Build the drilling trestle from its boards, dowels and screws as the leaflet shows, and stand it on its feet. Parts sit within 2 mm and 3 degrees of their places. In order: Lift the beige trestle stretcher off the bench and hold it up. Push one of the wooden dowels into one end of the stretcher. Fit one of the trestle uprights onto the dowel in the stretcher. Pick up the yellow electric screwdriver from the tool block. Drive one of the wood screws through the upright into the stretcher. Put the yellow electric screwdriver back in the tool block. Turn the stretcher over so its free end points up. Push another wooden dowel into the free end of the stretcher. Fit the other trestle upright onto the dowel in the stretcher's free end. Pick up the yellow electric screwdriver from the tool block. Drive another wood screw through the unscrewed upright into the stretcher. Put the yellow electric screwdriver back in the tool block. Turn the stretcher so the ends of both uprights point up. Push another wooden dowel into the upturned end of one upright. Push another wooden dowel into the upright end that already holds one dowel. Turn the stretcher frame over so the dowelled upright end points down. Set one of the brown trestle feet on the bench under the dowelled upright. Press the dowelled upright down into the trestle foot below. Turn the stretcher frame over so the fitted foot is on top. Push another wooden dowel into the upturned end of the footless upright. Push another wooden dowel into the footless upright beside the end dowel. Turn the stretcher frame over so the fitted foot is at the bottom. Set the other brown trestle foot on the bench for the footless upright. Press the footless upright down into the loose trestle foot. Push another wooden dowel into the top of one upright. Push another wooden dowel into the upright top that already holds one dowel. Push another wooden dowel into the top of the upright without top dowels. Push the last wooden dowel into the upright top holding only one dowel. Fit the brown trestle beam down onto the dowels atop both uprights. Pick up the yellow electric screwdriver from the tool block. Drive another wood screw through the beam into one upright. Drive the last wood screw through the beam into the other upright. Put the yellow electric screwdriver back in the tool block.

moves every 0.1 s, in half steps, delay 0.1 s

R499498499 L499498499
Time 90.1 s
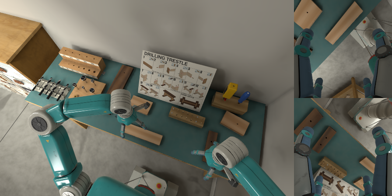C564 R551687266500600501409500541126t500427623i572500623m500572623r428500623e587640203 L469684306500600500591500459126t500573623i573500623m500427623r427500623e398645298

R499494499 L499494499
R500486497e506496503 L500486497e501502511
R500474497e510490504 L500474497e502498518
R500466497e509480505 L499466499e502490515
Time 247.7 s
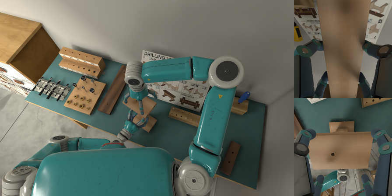C564 R482678333499600501509501400117t500434623i568500623m500564623r434500623e554612317 L478722332558500581443572541079t500547623i545500622m500455622r452500622e375714286

R569482514500534500500t500508500i487500500m500488500r512500500 Li440492461m507560462r553495474
R573480515500536500500t500507500i487500500m500488500r511500500 Li440492461m507560462r553495474
R573478515500536500500t500506500i488500500m500488500r511500500 Li440492461m507560462r553495474
R574480513499536499500t500506500i487500500m500488500r512500500e551494462 Li440492461m507560462r553495474
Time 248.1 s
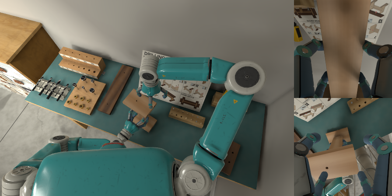C564 R495675336498600501487501401097t500442623i554500623m500552623r446500623e564611312 L478722332558500581443571541079t500547623i545500622m500455622r452500622e375714286

R574484513499536499500t500508500i488500500m500488500r512500500e546494461 Li440492461m507560462r553495474
R574488516500536500500t500509500i490500500m500495500r511500500 Li440492461m507560462r553495474
R574492516500536500500t500510500i495500500m500495500r505500500 Li440492461m507560462r553495474
R576496515499536499500t500510500i496500500r504500500 Li440492461m507560462r553495474
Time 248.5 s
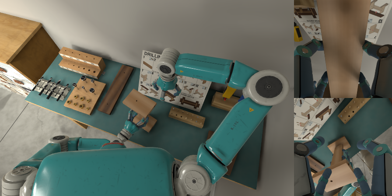C564 R514672340498600500457500410075t500451623i540500623m500539623r460500623e577611301 L478722332558500581443571541079t500547623i545500622m500455622r452500622e375714286

R576498515500536497500t500510500 Li440492461m507560462r553495474
R576498515501536499500t500505499i490500498m500490498r511500498 Li440492461m507560462r553495474
R576498515500536500500t500520495i469500489m500469489r531500489 Li440492461m507560462r553495474
R576498515500536500500t500507498i492500498m500492498r509500498 Li440492461m507560462r553495474
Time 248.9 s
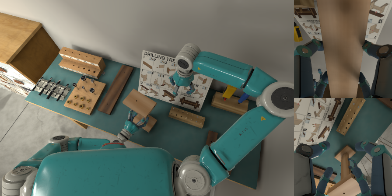C564 R530672343499600500434500425059t500462623i534500622m500534623r466500623e585614293 L478722332558500581443572541079t500547623i545500622m500455622r452500622e375714286

R574498516500536500500t500499501i508500502m500508502r492500502 Li440492461m507560462r553495474
R574496516499536499500r482500505 Li440492461m507560462r553495474
R576496515500536497500e517504475 Li440492461m507560462r553495474
R576498515501536499500e514502475 Li440492461m507560462r553495474
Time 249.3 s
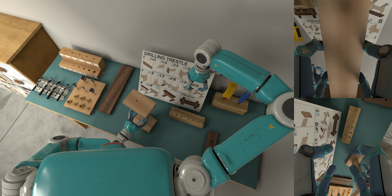C564 R545672347499600500417499444053t500465623i531500622m500531623r469500623e589615289 L478722332558500581443571541079t500547623i545500622m500455622r452500622e375714286

R574498513500536500500 Li440492461m507560462r553495474
R573500515500536500500 Li440492461m507560462r553495474
R573504515501536499500 Li440492461m507560462r553495474
R571512514500536497500 Li440492461m507560462r553495474
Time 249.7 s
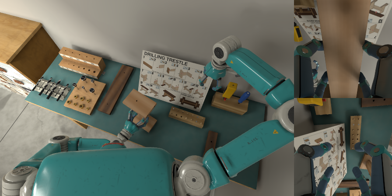C564 R564672351499600500404499472060t500463623i537500623m500536623r464500623e593617283 L478722332558500581443571541079t500547623i545500622m500455622r452500622e375714286

R569520514499536499500 Li440492461m507560462r553495474
R566528514500536500500 Li440492461m507560462r553495474
R566534514501536499500 Li440492461m507560462r553495474
R564536512501534499500 Li440492461m507560462r553495474
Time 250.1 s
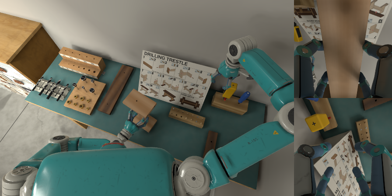C564 R579678354500600500400500499060t500463623i537500623m500536623r464500623e594620283 L478722332558500581443571541079t500547623i545500622m500455622r452500622e375714286

R560534511500532500500 Li440492461m507560462r553495474
R553532510500530500500 Li440492461m507560462r553495474
R549528509501528499500 Li440492461m507560462r553495474
R544524508501524499500e496504510 Li440492461m507560462r553495474
